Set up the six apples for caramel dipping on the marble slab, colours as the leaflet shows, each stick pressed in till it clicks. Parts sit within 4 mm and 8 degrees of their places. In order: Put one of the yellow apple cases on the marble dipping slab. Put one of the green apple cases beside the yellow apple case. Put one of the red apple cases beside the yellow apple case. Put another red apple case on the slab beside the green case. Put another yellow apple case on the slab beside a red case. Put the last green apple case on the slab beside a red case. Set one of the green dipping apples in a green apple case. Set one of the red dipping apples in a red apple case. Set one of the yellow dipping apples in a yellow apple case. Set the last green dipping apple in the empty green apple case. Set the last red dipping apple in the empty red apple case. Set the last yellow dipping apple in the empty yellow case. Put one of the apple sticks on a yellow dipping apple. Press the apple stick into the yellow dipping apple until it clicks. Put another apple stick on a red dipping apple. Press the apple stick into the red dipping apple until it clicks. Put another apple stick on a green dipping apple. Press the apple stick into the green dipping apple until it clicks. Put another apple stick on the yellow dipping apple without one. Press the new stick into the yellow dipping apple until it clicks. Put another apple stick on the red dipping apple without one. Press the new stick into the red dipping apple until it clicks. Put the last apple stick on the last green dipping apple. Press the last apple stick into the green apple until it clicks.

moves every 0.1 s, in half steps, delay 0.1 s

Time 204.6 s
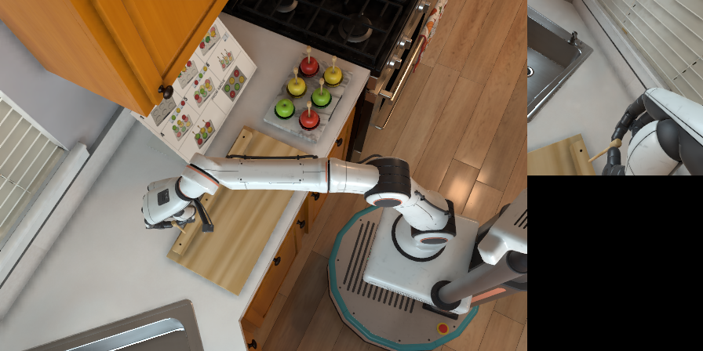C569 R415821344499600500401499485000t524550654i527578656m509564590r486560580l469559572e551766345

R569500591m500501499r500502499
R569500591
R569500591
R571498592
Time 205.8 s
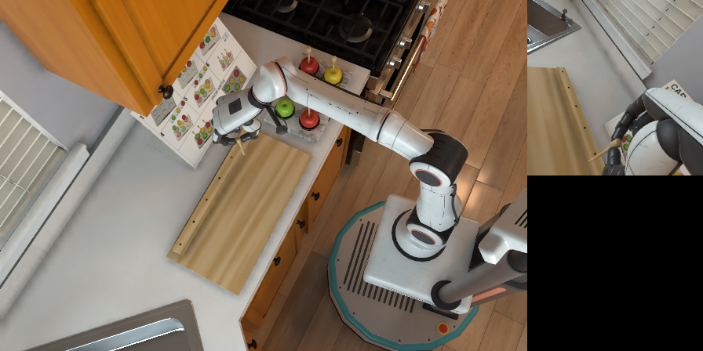C569 R457821401499600500401499485001t524550654i527578656m509565589r486561579l469559572e575759353

R569502591
R569500591
R567500590
R567500590
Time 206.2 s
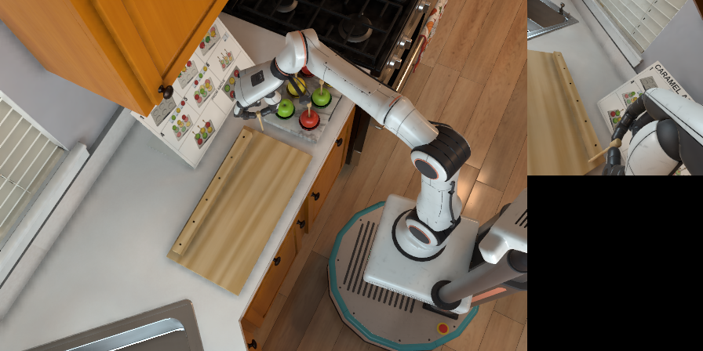C569 R472821421499600500401499485001t524550654i527578656m509565589r486561579l469559572e577759356

R566500588
R564500584
R547500564
R532502542
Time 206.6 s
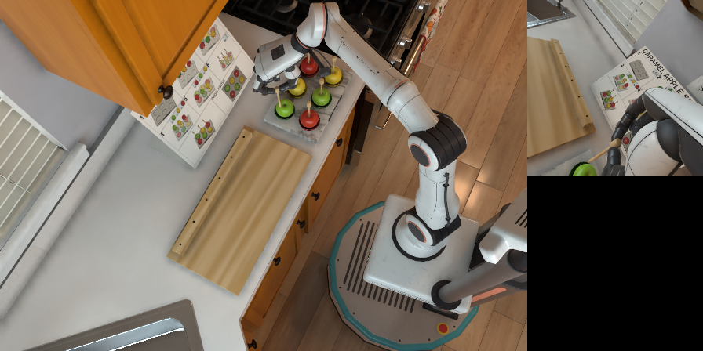C569 R485821440499600500401499485001t524550654i527578656m509565589r486561579l469559572e576760364

R515500519
hold
R501498498
hold
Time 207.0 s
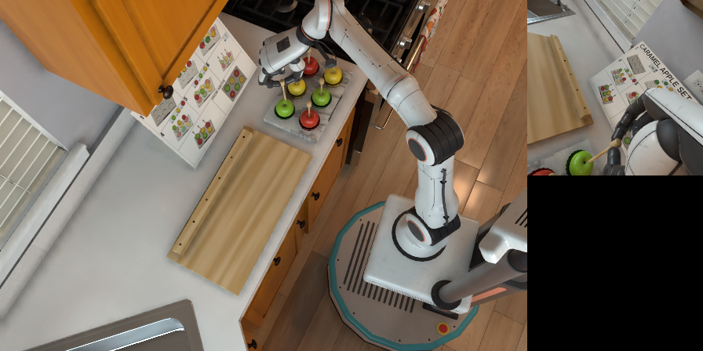C569 R488821444500600499401500485001t524550654i527578656m509565589r486561579l469559572e576761367

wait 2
R502498496
R500498496
hold
R501500498
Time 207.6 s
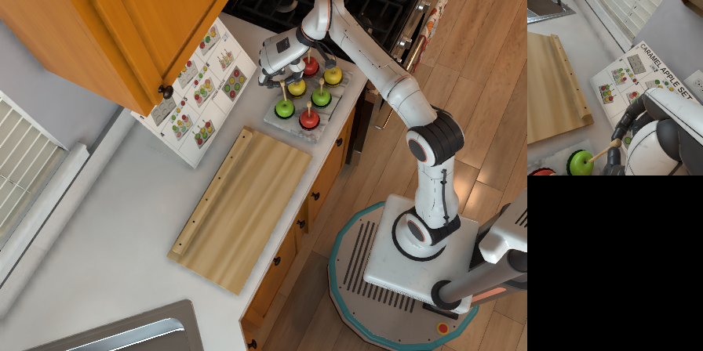C569 R488821443500600500401500485001t524550654i527578656m509565589r486561579l469559572e576761366

hold
hold
R498514499
R494530499
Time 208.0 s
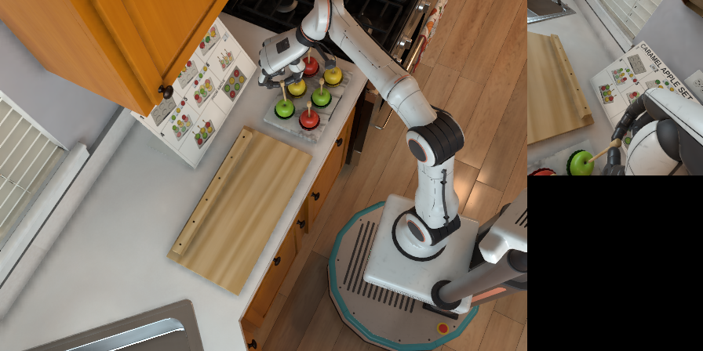C569 R487822443500600500401500485001t524550654i527578656m509565589r486561579l469559572e576761366

R495536497
R499526497
R505520498
R507518499
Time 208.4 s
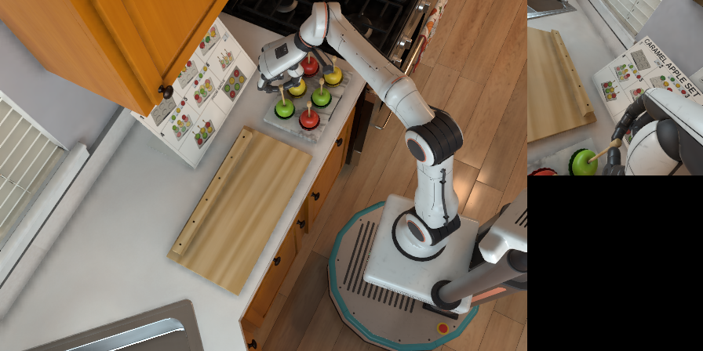C569 R487829443500600499401500485001t524550654i527578656m509565589r486561579l469559572e575761367

R508512498
R510510498
R507510499
hold
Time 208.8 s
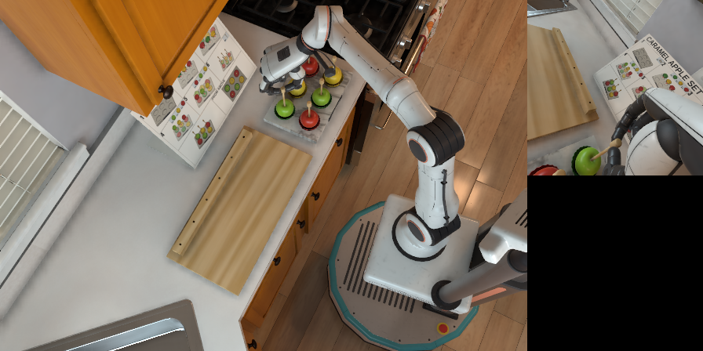C569 R488831443500600500401500485000t524550654i527578656m509565589r486561579l469559572e576761366

Rt503511496
hold
Rt502508497i501492496
Rt500503499i500497499
